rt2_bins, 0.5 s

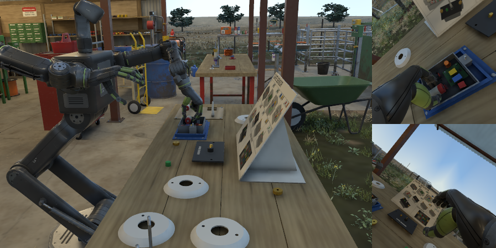R 330 -401 245, 67 19 -71, 69 18 70, 70, tips 15 5 125, 21 89 126, 4 89 125, -12 90 122, -27 91 108. L 471 0 45, -26 -3 -96, -97 1 26, 20, tips 15 -26 124, 23 -61 125, 6 -61 125, -10 -43 56, -22 -42 51. Base. Camera 636 -1460 460, -12 95 -29, 99 12 -3

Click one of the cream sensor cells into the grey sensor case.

0 128 128 128 128 128 128 71 128 128 128 128 128 128 128 128 128 128 128 128 128 128 128 128 128 121 128 128 128 241 128 127 128 128 128 128 128 128 128 128 128 128 128 128 128 128 128 128
